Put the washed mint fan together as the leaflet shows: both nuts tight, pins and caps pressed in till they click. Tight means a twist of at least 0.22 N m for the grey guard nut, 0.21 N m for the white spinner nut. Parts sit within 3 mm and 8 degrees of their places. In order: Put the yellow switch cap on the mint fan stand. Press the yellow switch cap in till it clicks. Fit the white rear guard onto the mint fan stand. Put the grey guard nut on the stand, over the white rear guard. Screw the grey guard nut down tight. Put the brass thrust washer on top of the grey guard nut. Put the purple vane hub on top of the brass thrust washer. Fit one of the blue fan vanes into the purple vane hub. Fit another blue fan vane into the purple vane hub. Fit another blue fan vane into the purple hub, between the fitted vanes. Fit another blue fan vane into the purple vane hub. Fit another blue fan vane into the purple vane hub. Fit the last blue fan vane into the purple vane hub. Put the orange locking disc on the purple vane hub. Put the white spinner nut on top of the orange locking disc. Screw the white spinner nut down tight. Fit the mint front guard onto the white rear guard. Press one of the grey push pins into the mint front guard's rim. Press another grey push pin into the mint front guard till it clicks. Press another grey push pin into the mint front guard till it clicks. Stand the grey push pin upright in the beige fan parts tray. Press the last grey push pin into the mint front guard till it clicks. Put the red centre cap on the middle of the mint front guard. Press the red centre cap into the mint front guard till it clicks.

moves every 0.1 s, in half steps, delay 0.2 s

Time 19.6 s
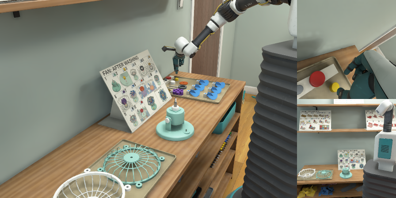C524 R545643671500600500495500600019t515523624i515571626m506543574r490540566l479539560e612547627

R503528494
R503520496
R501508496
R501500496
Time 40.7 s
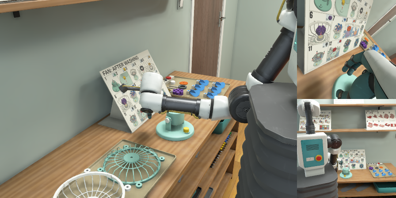C524 R500626502501598518503482598040t515519625i523574625m506574625r490540566l479539560e573590440

hold
B500500502
B498499508
B497497518
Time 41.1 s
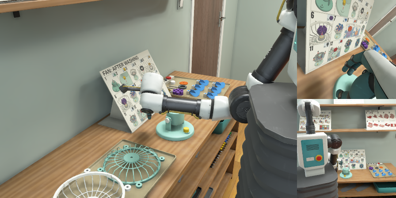C524 R500626502501599517503483598040t515519625i523574625m506574625r490540566l479539560e574590440

B495495528
B493493536
B492491545
B491490553
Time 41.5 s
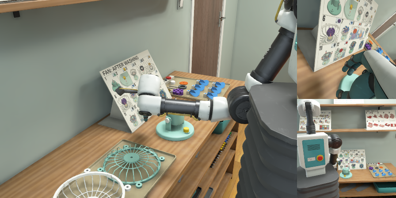C524 R493626494499599517494483598040t515519625i523574625m506574625r490540566l479539560e573590440

B489489561
B488488567
B487486573
B486485577
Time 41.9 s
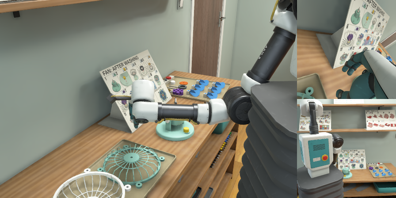C524 R481626477496599517476483596040t515519625i523574625m506574625r490540566l479539560e570590438

B486485580
B486485582
B486484585
B485484585
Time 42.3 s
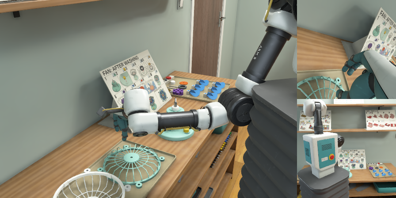C524 R472626456493599515457483589040t515519625i523574625m506574625r490540566l479539560e566590435

B485484583
B486485581
B487485578
B487486572
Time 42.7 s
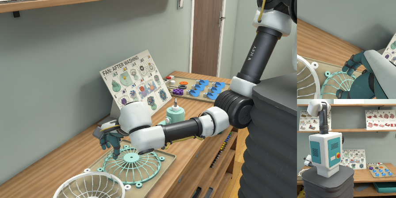C524 R467626428489599513437483575040t515519625i523574625m506574625r490540566l479539560e563590432

B488487567
B489489562
B491490554
B492492546
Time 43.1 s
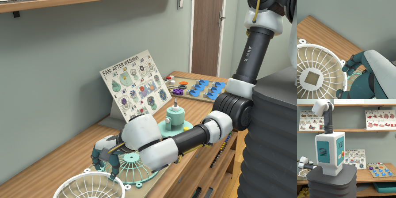C524 R468626406487599511423483561040t515519625i523574625m506574625r490540566l479539560e562590428

B493493537
B495495528
B496496520
B498498510
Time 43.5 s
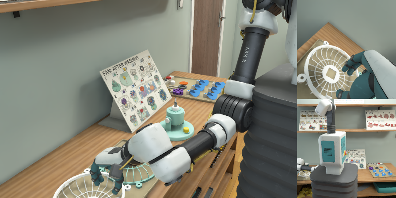C524 R471626393485599509416483552040t515519625i523574625m506574625r490540566l479539560e561590426

hold
hold
R514518501
R526536503
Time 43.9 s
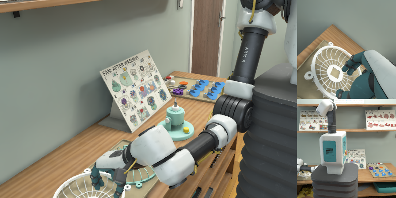C524 R471626391485598509415483551040t515519625i523574625m506574625r490540566l479539560e561590426

R528542503
R518534501
R510534502
R504532501
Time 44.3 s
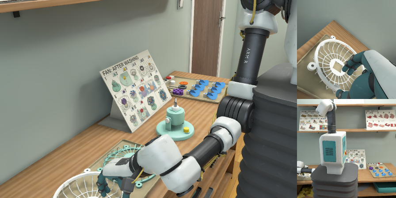C524 R476634392485599509415483551040t515519625i523574625m506574625r490540566l479539560e565591427

R500530500
R500526498
R502516498
hold
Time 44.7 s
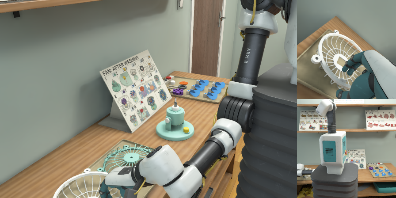C524 R476641392485599509415483551040t515519625i523574625m506574625r490540566l479539560e565591427

hold
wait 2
Rt500506500i500495500m500495500
hold
Rt500506500i500495500m500495500
